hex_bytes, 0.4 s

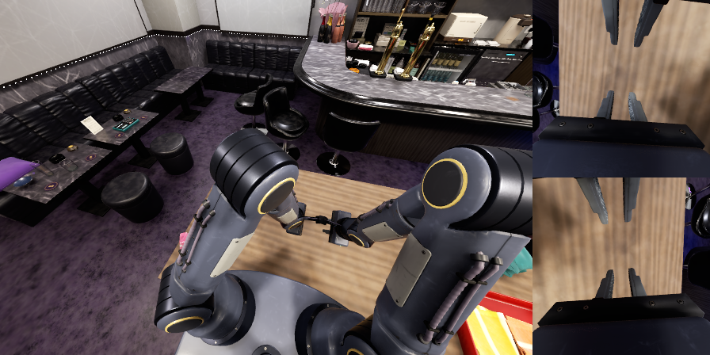R 238 659 305, -13 88 46, 22 -43 88, 26. L 139 659 329, 34 88 34, -22 43 -88, 26. Base. Camera 822, 0 76 65, 100 0 0

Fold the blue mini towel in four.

7DC82F7EA84A7E1833C337877DE7F47E77A8782C3C800800800
